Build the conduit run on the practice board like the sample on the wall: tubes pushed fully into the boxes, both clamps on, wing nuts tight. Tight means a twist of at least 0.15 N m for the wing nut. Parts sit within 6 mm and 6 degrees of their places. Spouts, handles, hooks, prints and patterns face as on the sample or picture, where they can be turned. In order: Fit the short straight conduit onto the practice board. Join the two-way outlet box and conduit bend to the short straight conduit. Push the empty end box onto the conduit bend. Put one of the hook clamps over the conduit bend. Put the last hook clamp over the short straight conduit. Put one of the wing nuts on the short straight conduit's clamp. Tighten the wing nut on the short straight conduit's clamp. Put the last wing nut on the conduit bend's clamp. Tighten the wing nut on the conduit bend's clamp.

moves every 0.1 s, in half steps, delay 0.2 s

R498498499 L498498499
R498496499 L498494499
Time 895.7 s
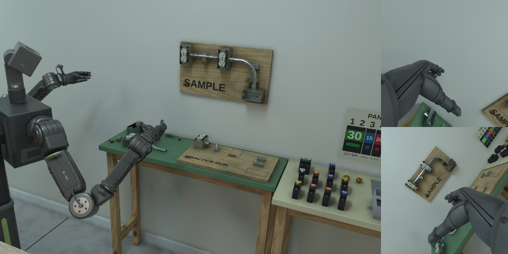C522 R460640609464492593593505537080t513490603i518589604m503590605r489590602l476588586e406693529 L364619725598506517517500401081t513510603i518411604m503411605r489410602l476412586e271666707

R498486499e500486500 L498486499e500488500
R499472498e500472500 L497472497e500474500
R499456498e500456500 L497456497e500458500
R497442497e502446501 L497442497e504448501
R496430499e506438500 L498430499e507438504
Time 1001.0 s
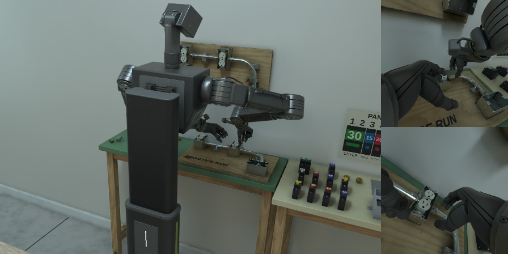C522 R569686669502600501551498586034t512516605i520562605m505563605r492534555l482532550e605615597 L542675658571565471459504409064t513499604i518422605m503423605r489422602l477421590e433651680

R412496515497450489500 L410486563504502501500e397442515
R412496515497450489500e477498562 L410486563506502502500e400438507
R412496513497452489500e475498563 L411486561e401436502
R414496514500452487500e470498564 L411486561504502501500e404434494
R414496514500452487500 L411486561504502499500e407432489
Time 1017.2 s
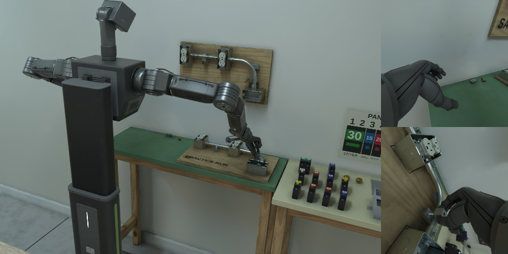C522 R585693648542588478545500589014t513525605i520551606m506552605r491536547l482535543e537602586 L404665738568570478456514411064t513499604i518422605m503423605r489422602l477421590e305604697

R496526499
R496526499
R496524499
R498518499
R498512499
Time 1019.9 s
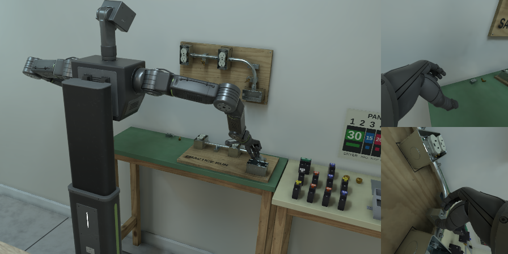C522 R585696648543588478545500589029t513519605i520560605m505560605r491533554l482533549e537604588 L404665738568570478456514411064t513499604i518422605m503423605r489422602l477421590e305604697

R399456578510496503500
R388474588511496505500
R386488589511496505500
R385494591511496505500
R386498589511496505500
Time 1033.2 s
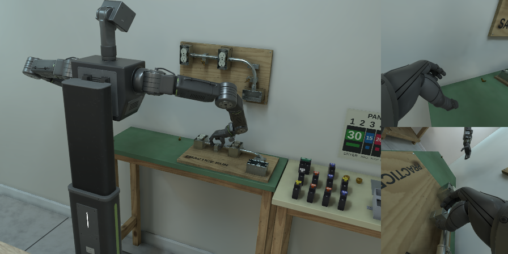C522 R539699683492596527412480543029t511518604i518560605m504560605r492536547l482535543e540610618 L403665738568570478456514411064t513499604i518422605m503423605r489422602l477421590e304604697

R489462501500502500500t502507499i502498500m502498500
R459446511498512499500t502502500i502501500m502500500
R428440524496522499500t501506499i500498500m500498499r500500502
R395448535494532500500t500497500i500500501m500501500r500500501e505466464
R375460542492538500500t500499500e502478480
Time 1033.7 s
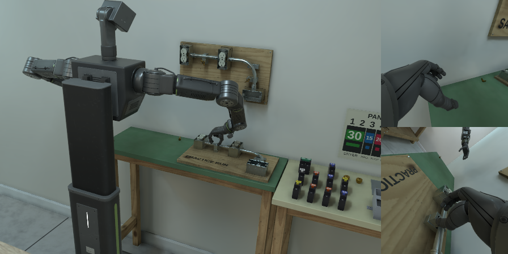C522 R536694684493596526413481546025t513522604i520560605m505559605r492534555l482532550e540607615 L404665738568570478456514411064t513499604i518422605m503423605r489422602l477421590e304604697

R365474547492542500500t500497501m500501501e502476513
R362482550494542500500e502462557
R369486548495540503500
R379488543495538503500
R384490538493538502500e482462609
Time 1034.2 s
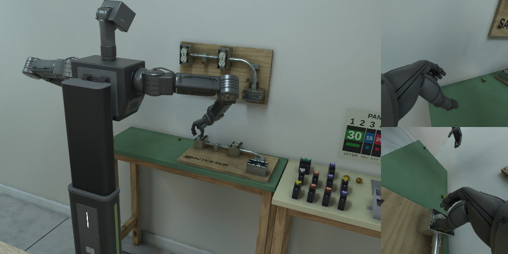C522 R512688694500598521428485568027t513520605i520559606m505560605r492534555l482532550e541601614 L403665738568570478456514411064t513499604i518422605m503423605r489422602l477421590e305604697

R382494540494542500500e475490605
R375498540490542499500e471522598
R369498540489544501500e466548594
R366496541491544503500e460568590
R366494543491544503500e449578593
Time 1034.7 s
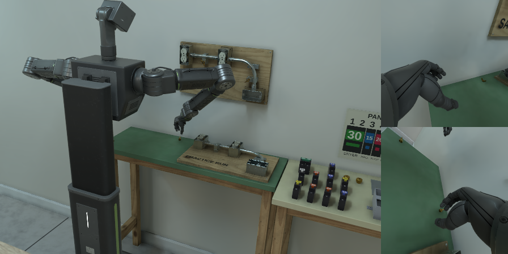C522 R487687703504599516450488586027t513520605i520559606m505560605r492534555l482532550e537595635 L403665738568570478457514411064t513499604i518422605m503423605r489422602l477421590e304604697

R366494543493544504500e434574601
R365494545493544504500e417562611
R365494545494544507500e397556613
R365494547494544507500e385538614
R365494547496544507500e375532604
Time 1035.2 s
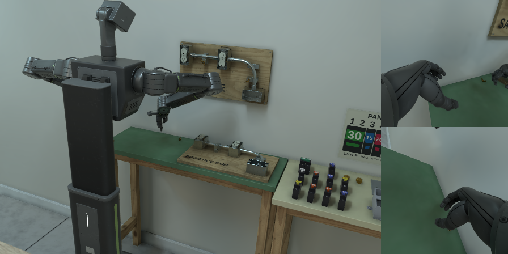C522 R460686712506600507479494598027t513520605i520559606m505560605r492534555l482532550e526608656 L403665738568570478457514411064t513499604i518422605m503423605r489422602l477421590e304604697

R365494545496544507500e366534591
R368492544496544507500e364532576
R375494540496542507500e364526564
R393494535496536505500e380524545
R417496525499528504500e406522528
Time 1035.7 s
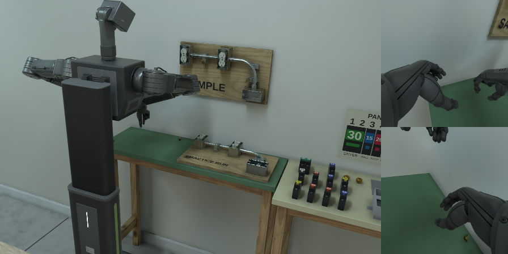C522 R433685722503600502510498599027t513520605i520559606m505560605r492534555l482532550e501615676 L403665738568570478457514411064t513499604i518422605m503423605r489422602l477421590e304604697

R447496516499518504500e439516515
R473496507
hold
R498498499502500501500
hold
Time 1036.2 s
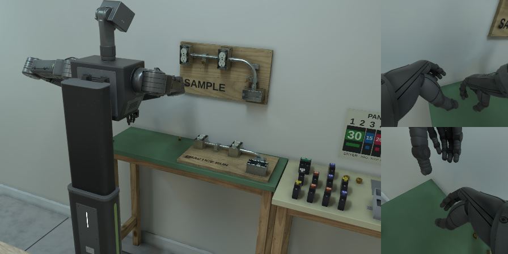C522 R419685727500600499526501596027t513520605i520559606m505560605r492534555l482532550e483619683 L403665738568570478457514411064t513499604i518422605m503423605r489422602l477421590e305604697

hold
B499501500
B493506500
B482516499
B469526499
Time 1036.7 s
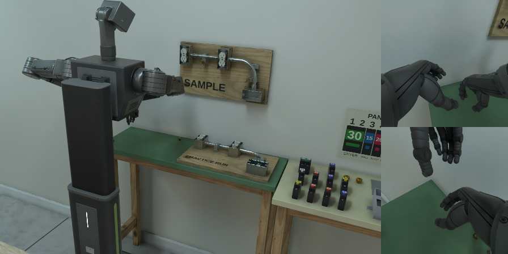C522 R418685727500600500526500596027t513520605i520559606m505560605r492534555l482532550e483619683 L403665738568570478457514411064t513499604i518422605m503423605r489422602l477421590e304604697

B461532498
B459534499
B464531499
B474522499
B487511499
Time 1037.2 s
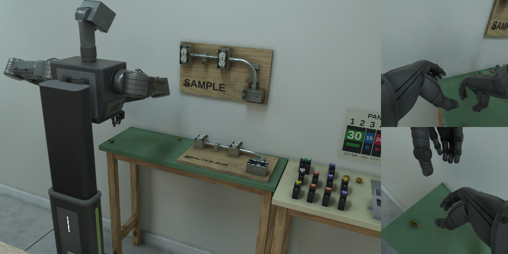C522 R397684716501600500526499596027t513520605i520559606m505560605r492534555l482532550e465619674 L382665727568570478456514411064t513499604i518422605m503423605r489422602l477421590e286604688

hold
hold
hold
hold
hold
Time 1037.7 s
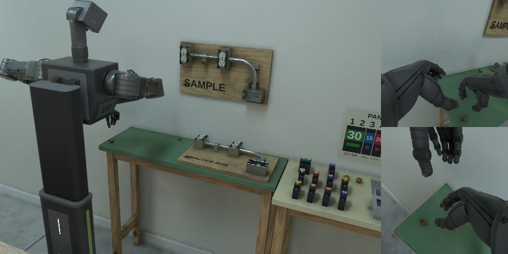C522 R395685715500600500527500596027t513520605i520559606m505560605r492534555l482532550e457619670 L379666726567570477456514411064t513499604i518422605m503423605r489422602l477421590e279605686

hold
hold
hold
hold
hold
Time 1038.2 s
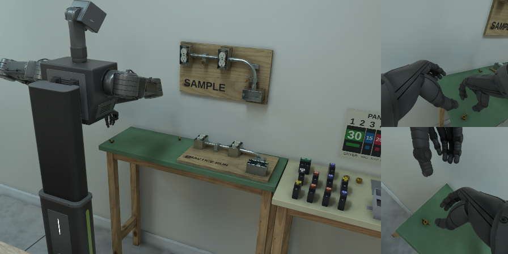C522 R393684714500600500527500596027t513520605i520559606m505560605r492534555l482532550e457619670 L377665725568570477456514411064t513499604i518422605m503423605r489422602l477421590e278604685

hold
R499514496e498520493
R501534496e498544485
R504564495e496574472
R504586495e491592462
